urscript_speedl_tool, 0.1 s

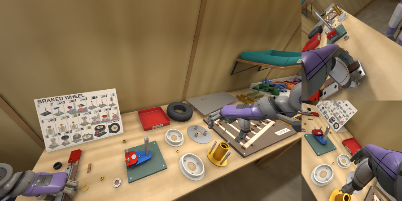R 276 304 256, 1 100 1, -68 0 73, 74, tips 15 2 124, 24 91 125, 6 91 125, -10 40 66. L -348 534 132, 0 100 0, -95 0 -31, 47, tips 15 -15 125, 24 -77 125, 6 -77 126, -10 -40 58. Base. Head 1 33. Camera 1373, 0 54 84, 100 0 0

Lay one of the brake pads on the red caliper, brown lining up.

speedl(in_tool([0.000, 0.000, 0.000, 0.00, 0.00, 0.00]), a=5) # right
rq_move(57) # right
set_thumb([0.000, 0.000, 0.000]) # right
set_index([0.000, 0.000, 0.000]) # right
set_middle([0.000, 0.000, 0.000]) # right
set_ring([0.000, 0.000, 0.000]) # right
speedl(in_tool([-0.005, 0.000, -0.092, -0.05, 0.03, 0.04]), a=5) # left
rq_move(170) # left
set_thumb([0.000, 0.000, 0.000]) # left
set_index([0.000, 0.000, 0.000]) # left
set_middle([0.000, 0.000, 0.000]) # left
set_ring([0.000, 0.000, 0.000]) # left
set_base([0.000, 0.000, 0.00])
set_head([0.00, 0.00])
